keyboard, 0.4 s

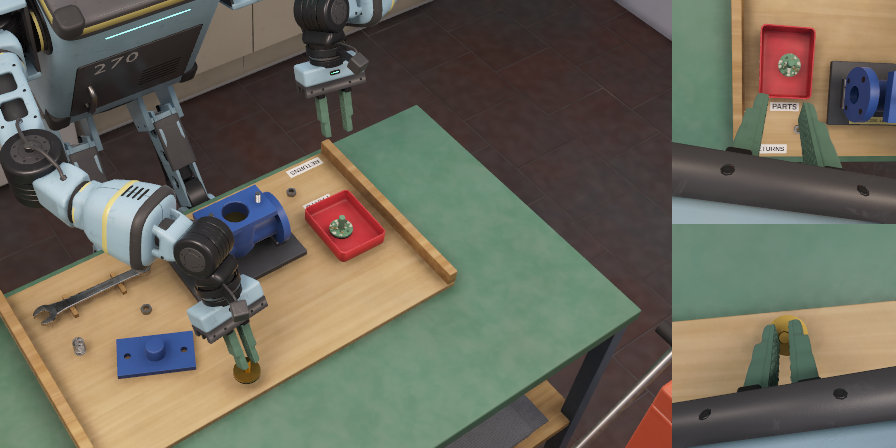R -72 1258 807, 31 89 -34, -74 0 -67, 11. L 63 1125 1204, 17 92 -35, -91 1 -42, 30. Base. Camera 1341, 4 75 66, 100 -5 0

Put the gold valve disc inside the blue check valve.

R> d1 r2 x11
